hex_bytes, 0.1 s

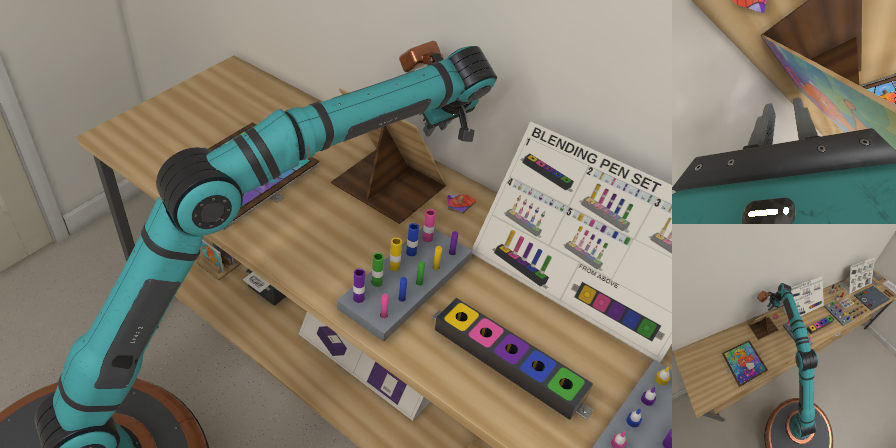R 212 913 1248, -15 88 45, -88 9 -47, 27. Base. Camera 1092, 0 69 72, 100 1 0

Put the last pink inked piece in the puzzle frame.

9127AF8518817D28BEC1B800800800
